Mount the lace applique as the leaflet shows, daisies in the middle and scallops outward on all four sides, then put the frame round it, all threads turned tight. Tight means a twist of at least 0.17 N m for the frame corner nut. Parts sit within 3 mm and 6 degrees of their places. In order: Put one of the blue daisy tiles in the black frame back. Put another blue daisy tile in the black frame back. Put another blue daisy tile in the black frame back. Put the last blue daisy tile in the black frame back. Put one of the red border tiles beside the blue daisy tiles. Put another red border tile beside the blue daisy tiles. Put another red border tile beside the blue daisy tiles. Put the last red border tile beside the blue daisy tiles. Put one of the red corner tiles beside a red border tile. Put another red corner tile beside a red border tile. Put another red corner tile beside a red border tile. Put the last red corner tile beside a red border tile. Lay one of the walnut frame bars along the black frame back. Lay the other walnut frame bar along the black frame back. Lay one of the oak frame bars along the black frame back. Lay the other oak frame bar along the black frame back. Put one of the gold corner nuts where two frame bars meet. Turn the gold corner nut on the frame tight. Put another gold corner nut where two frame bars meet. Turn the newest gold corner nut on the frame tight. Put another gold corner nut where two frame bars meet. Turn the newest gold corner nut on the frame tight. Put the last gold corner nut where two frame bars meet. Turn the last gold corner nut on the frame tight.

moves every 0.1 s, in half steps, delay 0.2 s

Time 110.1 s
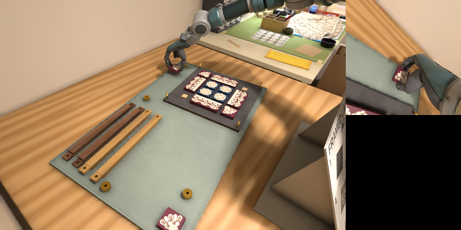C541 R506615463505600496416506554044t515518624i524576625m506577625r490541557l479540552e597526431

R520488374
R521498370
R520504378
R518512391500498500500e496504499
R513522416e485504496
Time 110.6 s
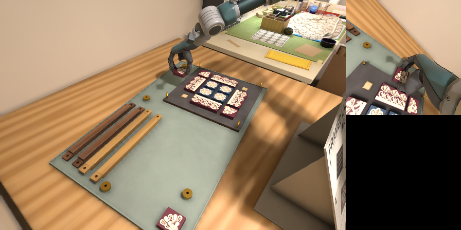C541 R510608437506600497416507553044t515518624i524576625m506576625r490542556l478541551e604522434

R509532444e483514494
R506532469
R504520485
R501508494
R501500496
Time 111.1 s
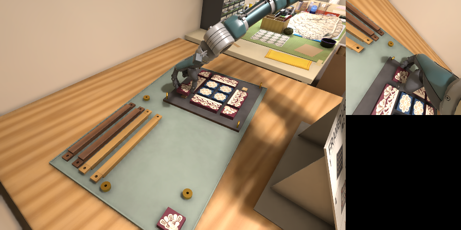C541 R514615418506600497415507552044t515518624i524576625m506576625r490542556l478541551e601525432

hold
hold
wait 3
R500498500
hold
hold
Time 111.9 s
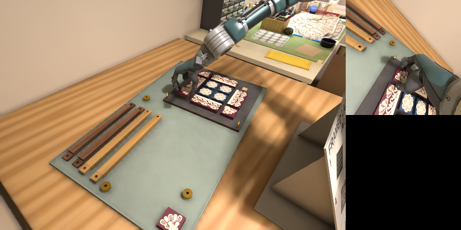C541 R514616417506600497415507552044t515518624i524576625m506576625r490542556l478541551e601525432

hold
hold
hold
R502500498
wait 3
R500506500498502502500
R500514500497504504500
R500516500
R502514498500502502500
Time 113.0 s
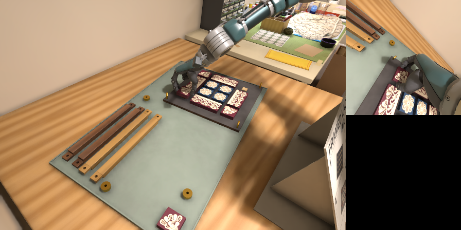C541 R513617418504600495416506553044t515518624i524576625m506576625r490542556l478541551e601527432

R502510498
R502508498
hold
hold
hold
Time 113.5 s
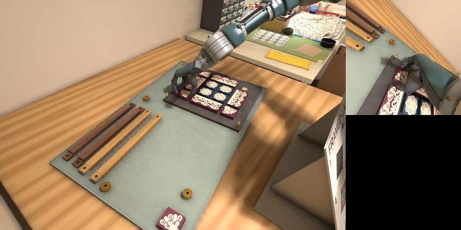C541 R513620418503600495416505554043t515518624i524576625m506576625r490542556l478541551e600528432

R502490498
R502476498
R502476498
R502484498
hold
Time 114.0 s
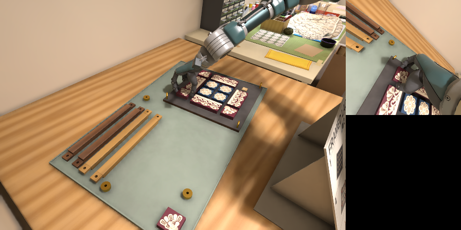C541 R513617418503600495416505554043t515518624i524576625m506576625r490542556l478541551e601527433

hold
R502498498
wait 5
R501504496
R501510494502498502500
R501512494
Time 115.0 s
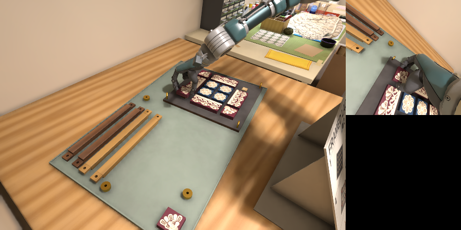C541 R513616418503600495416505554043t515518624i524576625m506576625r490542556l478541551e602526433

R501512496
R502510498
R502508498
R502506498
hold
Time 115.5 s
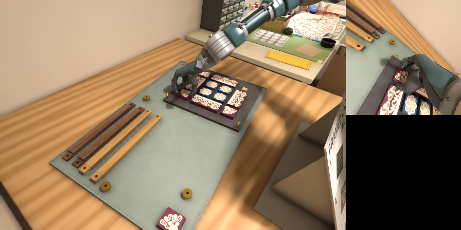C541 R513619418502600496416504553043t515518624i524576625m506576625r490542556l478541551e601528432

hold
R504502497500500500500
hold
hold
R502502498t501506499i500496499m500497499r500501500
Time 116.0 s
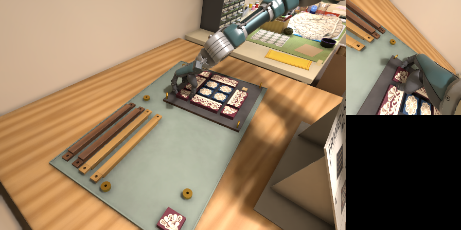C541 R513619418503600495416505553043t515518624i524576625m506576625r490542556l478541551e601528432

Rt500501500i500499500m500499500r500500499
R500500500t500499500i500501500m500501500r500499500
R500494500t500498500i500502500m500502500r500499500
R500480498t500498500i500502500m500502500e500484502
R499462494t500497500i500503500m500503500r500501500
R498454468m500501500r500500501l500500501
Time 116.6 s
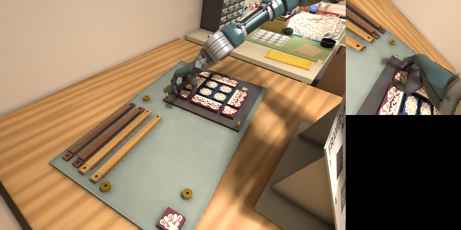C541 R513619418503600496416505553047t515516624i524578625m506578625r490541556l478541551e601527432

R496456438m500501500r500498503
R491472404r500499505l501498505
R488490383500500498500l501499504e445506479
R489500370r500500503l501498504e429512469
R489500370502498498500r500501504l501499503e424516462
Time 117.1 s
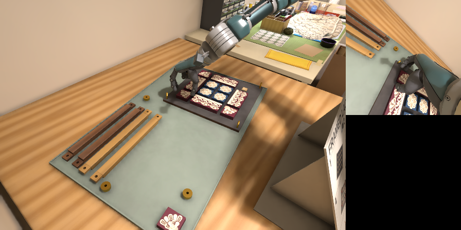C541 R512610406502600496416504554052t515514624i524580625m506580625r490540559l478540553e598525432

R489500370e421520454
R489498368r500500502l500500502e418518446
R489498368r500500502e419516440
R489500368500498498500r500499501e420520430
R489500370l500501501e425524423
